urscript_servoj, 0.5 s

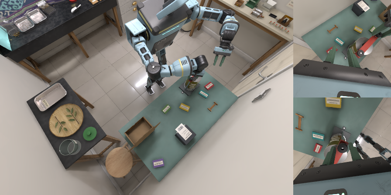R joints 107 16 -79 83 -92 100 111, 514 -51 239, 0 0 -100, -69 -72 0, 42. L joints 100 51 -70 110 -98 66 13, 547 163 293, 45 -46 -76, -72 -70 0, 35. Torso joints 471. Base. Camera 760 -631 1168, -32 19 -93, 56 83 -2
servoj([1.8709, 0.2864, -1.3856, 1.4526, -1.6038, 1.7481, 1.9295]) # right
rq_move(158) # right
servoj([1.7507, 0.8912, -1.2175, 1.9112, -1.7106, 1.1465, 0.2185]) # left
rq_move(173) # left
set_torso([0.471])
set_base([0.000, 0.000, 0.0000])

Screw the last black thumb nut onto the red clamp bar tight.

servoj([1.8766, 0.2679, -1.3894, 1.3661, -1.6135, 1.7438, 1.8591]) # right
servoj([1.7505, 0.8924, -1.2172, 1.9120, -1.7103, 1.1461, 0.2181]) # left
set_base([0.000, 0.000, -0.0001])
